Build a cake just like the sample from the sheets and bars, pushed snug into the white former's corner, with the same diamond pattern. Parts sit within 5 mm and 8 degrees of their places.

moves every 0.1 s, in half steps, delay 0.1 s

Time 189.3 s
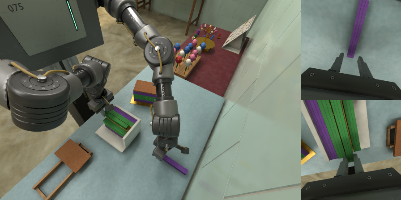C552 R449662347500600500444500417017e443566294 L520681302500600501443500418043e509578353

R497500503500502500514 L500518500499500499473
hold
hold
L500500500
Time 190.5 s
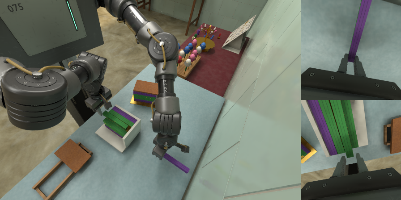C552 R447657347500600500443500418031e443563293 L519673303501600500443500418018e513574355

R449464417500500500540 L447384524
R440478395501498499540 L419406535
R439490388500498500540 L398430546
R440498387500500500540 L385462553e504466501
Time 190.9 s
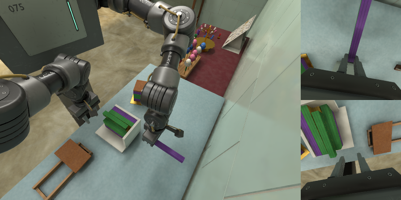C552 R436651330501600500444500417045e434556278 L506651309501600500443500418018e523557360

R441502391499500501540 L379482559e491476486
R443502392499500501534 L377494562e480494478
R443502392 L377496559e470504468
R443502389 L375500557501498501500e454492456
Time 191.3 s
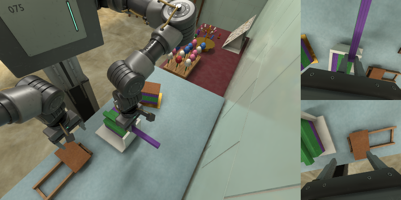C552 R424651306500600500444500417098e410554257 L481647321501600500443500418018e522552359

R441502388500500500500 L372500560e441486446
R444502396 L374500562501500501500e431500445
R452502409 L378504563e421516443
R465502433 L389516560e417530448
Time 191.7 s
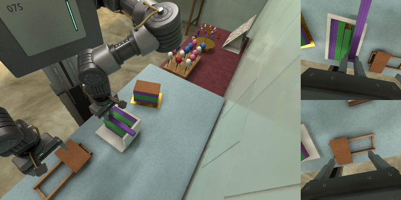C552 R411651284500600500444500417101e380552245 L455647334501600500443500418018e510551349

R479500458 L408526555e419534455
R493500479 L446536542e444540474
L481538523
R503498500 L499524510
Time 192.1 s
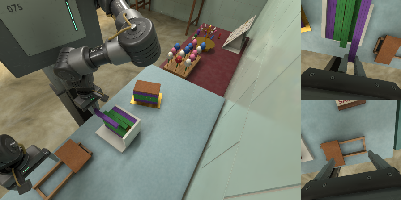C552 R407651276500600500444500417101e366552243 L439653344501600500443500418018e494558340

L501508504
hold
hold
hold
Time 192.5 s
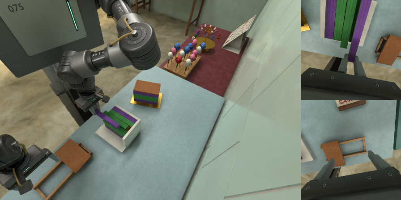C552 R407651276500600500444500417101e366551243 L439655345500600500443500418018e494561340

hold
R503500503
R501500504 L503498503
hold
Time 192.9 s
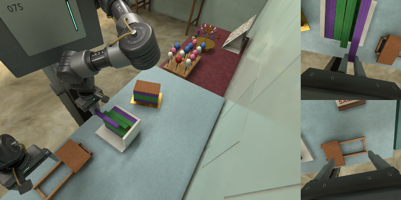C552 R407651276500600500444500417101e366551243 L439655345500600500443500418018e494561340

hold
hold
R507506518 L504514501
R515516539 L506528503
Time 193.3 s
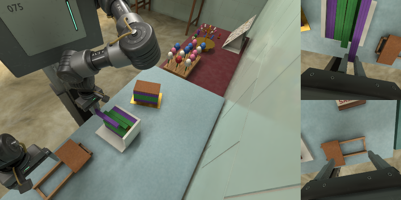C552 R407652276500600500444500417101e367552243 L439655345500600500443500418018e494561340

R522530566e578528514 L509532506
R530542587 L509526506
R530552593 L509520503
R527558582 L506512500
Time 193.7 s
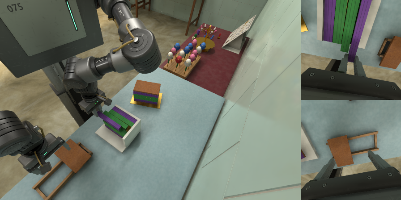C552 R413659291500600500444500417101e382557245 L441661346500600500443500418018e495566342

R515554551 L511504494
R505544524 L517500488
R499526507 L520500486
L520500486
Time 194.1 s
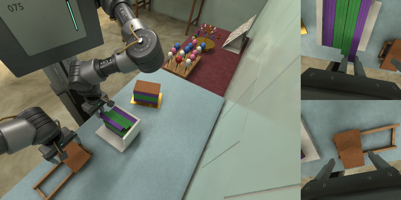C552 R416669301500600500444500417101e394570251 L443662344500600500443500418018e497567343

L517498491
R501498501 L508498497
R501498501 L501500501
L497500503500500500518
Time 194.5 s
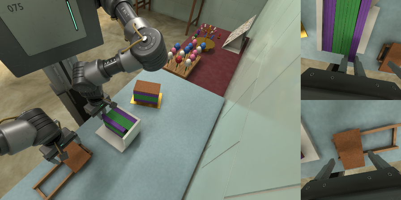C552 R416670301500600500444500417101e394571251 L446662343500600500443500418018e500567344

hold
hold
L499500501
L497500503
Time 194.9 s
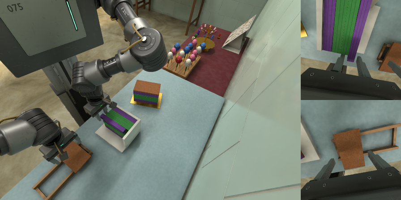C552 R416670301500600500444500417101e394571251 L446662343500600500443500418036e500567344

L485500510
L473500519
L475500520
L488500519
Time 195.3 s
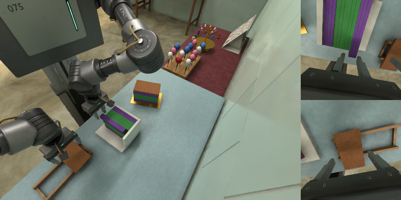C552 R416670301500600500444500417101e394571251 L442663346500600500443500418036e498568343

L505500524
L517500525
L527500509
L530500492
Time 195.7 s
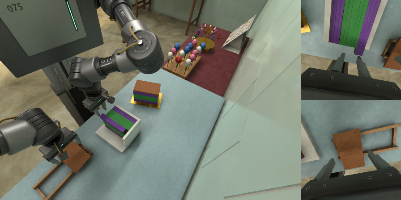C552 R416670301500600500444500417101e394571251 L443662350500600500443500418036e498569344

L525500485
L520500486
L513500490
L507498496
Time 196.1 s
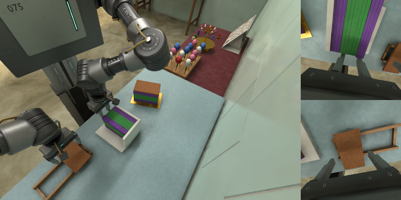C552 R416670301500600500444500417101e394571251 L448663347500600500443500418036e503568346

L500498500
L497494503
L494472506
L502446510
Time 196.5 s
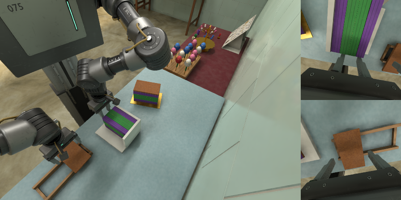C552 R416670301500600500444500417101e394571251 L449661347500600500443500418036e503567346

L533428523e530426512
L570428540500500500539e566422541
L600452549
L617484554
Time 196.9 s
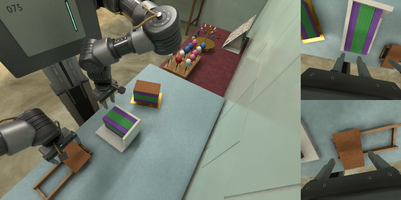C552 R415670301500600500444500417101e394571251 L458647353500600500443500418044e510554349

L628504554
L627514553
L623516552
Re500498500 L623514552e573498651
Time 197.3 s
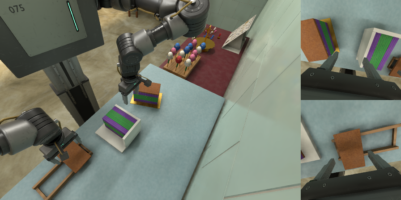C552 R416670301500600500444500417101e394571251 L485648364499600500443500418075e534552375

L615512547
L605512543
L580510532
L554506522
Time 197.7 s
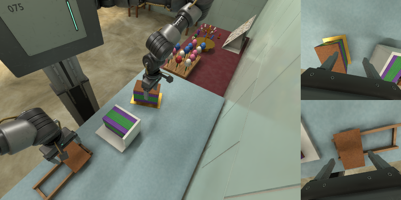C552 R416670301500600500444500417101e394571251 L508651373499600500443500418075e547552406

L526502508
L507500501
hold
hold
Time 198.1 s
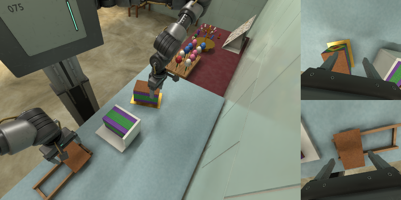C552 R416670301500600500444500417101e394571251 L513651375500600500443500418075e549552414

R500526500
R500550500
R497554500
R499544499
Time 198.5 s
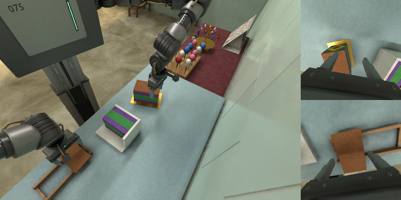C552 R416676301500600500444500417101e393575252 L513652375500600500443500418075e549552414

R500530500
R500518500500500500497
R501508501e501502501
Re503498500
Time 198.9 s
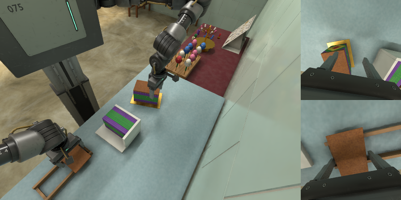C552 R416682300500600500444500417101e392581253 L513651375500600500443500418075e549552414

R500500500500500500497
hold
R500498500500500500497
hold
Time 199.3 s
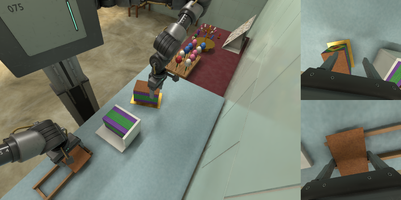C552 R416682301500600500444500417095e392580253 L513652375500600500443500418075e549552414

R500500500500500500497
hold
R500500500500500500497
hold
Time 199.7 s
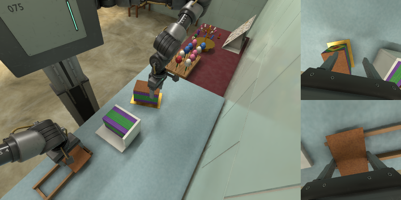C552 R416682301500600500444500417089e392580253 L513651375500600500443500418075e549552414

hold
R500500500500500500497
hold
R500498500
R501482501500500500497
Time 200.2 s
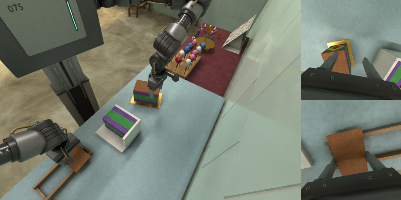C552 R416682301500600500444500417085e393580253 L513651375500600500443500418075e549552414

R507462507
R529440522
R552426539500500500497
R574422552e597440538
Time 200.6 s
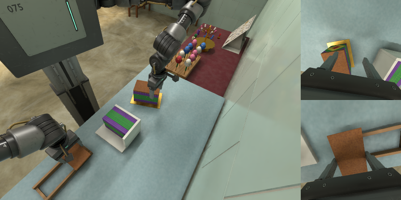C552 R418675302500600500444500417083e397576253 L513651375500600500443500418075e549552414

R585428559e604436550
R590432565500500500497
R592436566
R590442565
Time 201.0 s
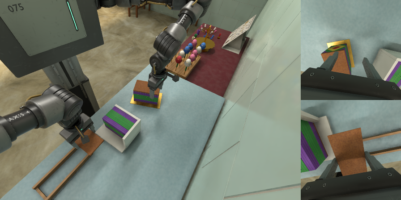C552 R435659314500600500444500417080e417563263 L513652375500600500443500418075e549552414

R589448566
R590462565500500500497
R582482559
R557504539
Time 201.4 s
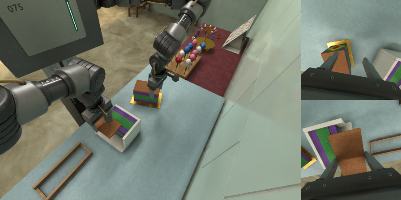C552 R455649328500600500444500417078e433555277 L513651375500600500443500418075e549552414

R530522521
R509520506
R501508499501500499497
hold
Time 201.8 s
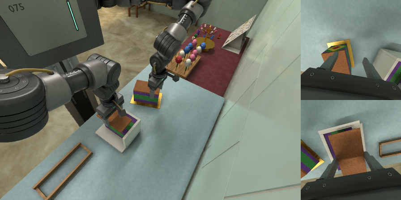C552 R463651334500600500444500417078e438557285 L513652375500600500443500418075e549552414

R500498500
hold
hold
R501514501
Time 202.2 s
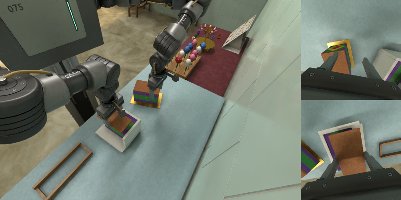C552 R463651334500600501444501417076e438557284 L513651375500600500443500418075e549552414

R504528501
R504532504
R507526504e506512511
R507518504
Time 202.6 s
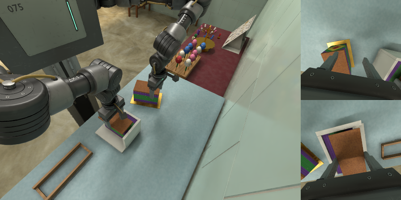C552 R464656334500600501444501417076e438561285 L513651375500600500443500418075e549552414

R506510503
R503504500
R504502496499500499527
R504500496
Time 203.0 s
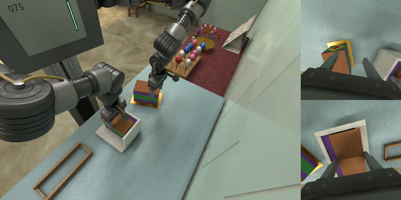C552 R465659335500600501444500417076e439562287 L513652375500600500443500418075e549552414

hold
hold
hold
hold
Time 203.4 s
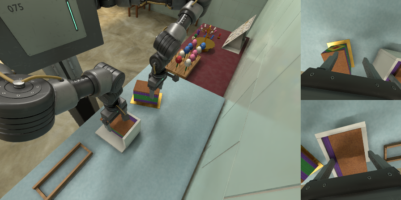C552 R466659334500600500444500417103e439562287 L513651375500600500443500418075e549552414

R500498500
R500486500
R500472500
R497468500
R493476499
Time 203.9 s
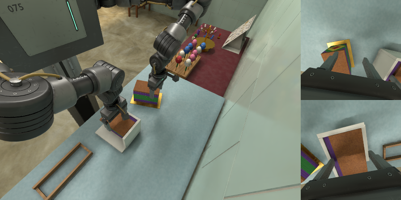C552 R466656334501600500444500417103e439560287 L513652375500600500443500418075e549552414

R496486496
hold
hold
hold
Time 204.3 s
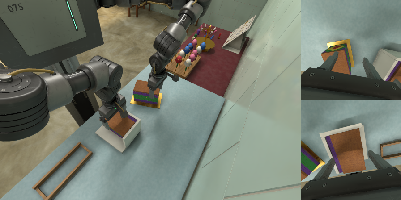C552 R465653333501600500444500417103e439557286 L513651375500600500443500418075e549552414

R487502482499500501460
R474504461500500500460
R464506445500500500460
R459506441501500501460
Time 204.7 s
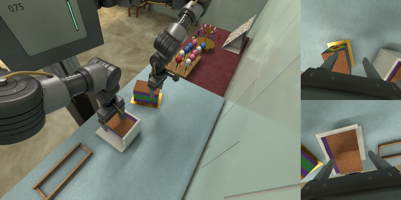C552 R463653330500600499444500417097e436558282 L513652375500600500443500418075e549552414

R465504450501500501460
R477502464500500500460
R490502482500500500461
hold
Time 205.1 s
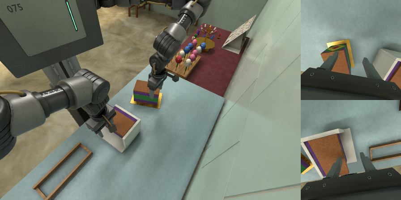C552 R456654320500600500444500417055e429558273 L513651375500600500443500418075e549552414

R499500501
R499502501
R500512500
R500522500
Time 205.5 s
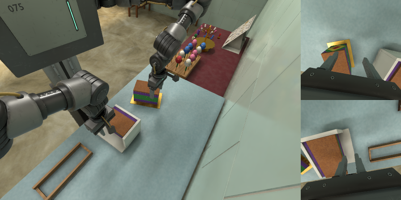C552 R455654319500600500444500417024e428558272 L513652375500600500443500418075e549552414

R501522501
R503518503
R507510513
R512502520
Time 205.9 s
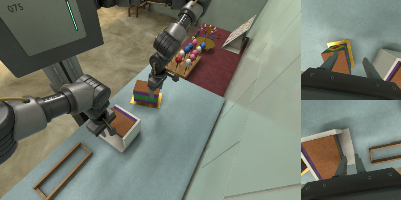C552 R456658319500600500444500417024e428561273 L513651375500600500443500418075e549552414

R515498522
R513500521
R509500514
R504498507
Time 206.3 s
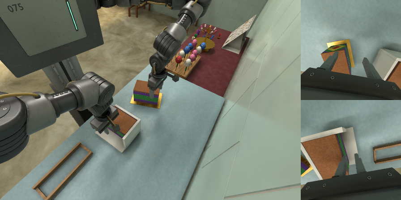C552 R458659323500600500444500417023e431562276 L513651375500600500443500418075e549552414

R500494497
R491488489
R474488472
R454492456500500500540e462482455
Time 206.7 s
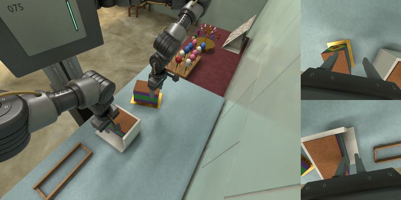C552 R458658323500600500444500417024e431561276 L513651375500600500443500418075e549552414

R429492432500500500540
R411488414500500500540
R399488403500500500535
R398488404
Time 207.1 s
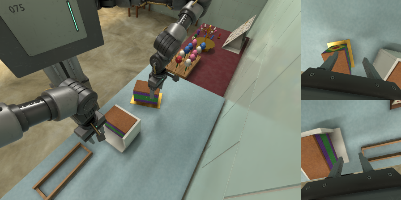C552 R445656310500600500444500417055e418558263 L513652375500600500443500418075e549552414

R399488406
R402488408e366476440
R405488411
R414488420
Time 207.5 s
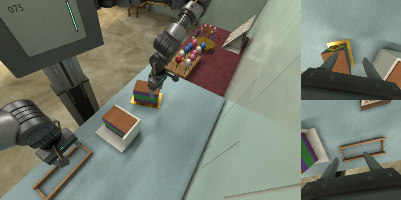C552 R423653290500600500444500417075e390554248 L513651375500600500443500418075e549552414

R432494438
R457496458
R481496479
hold
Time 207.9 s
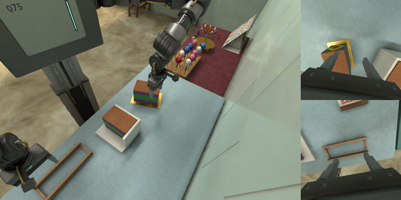C552 R408652276500600500444500417075e367552243 L513651375500600500443500418075e549552414

R501500501
hold
hold
hold
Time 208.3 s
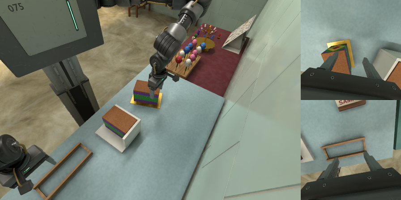C552 R408651276500600500444500417075e366552243 L513652375500600500443500418075e549552414

R499500499
hold
hold
hold
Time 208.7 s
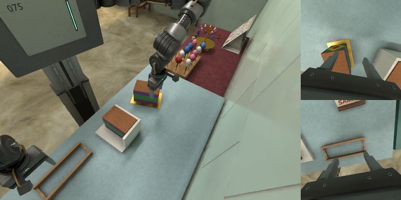C552 R407651275500600500444500417075e366552243 L513651375500600500443500418075e549552414

hold
hold
hold
hold
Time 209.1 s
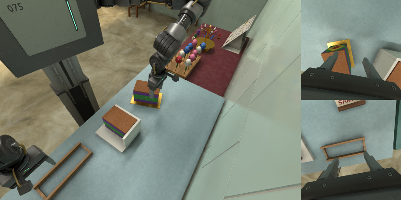C552 R407651275500600500444500417075e366552243 L513651375500600500443500418075e549552414

hold
hold
hold
hold
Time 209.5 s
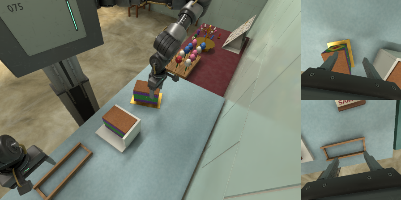C552 R407651275500600500444500417075e366552243 L513651375500600500443500418075e549552414

done
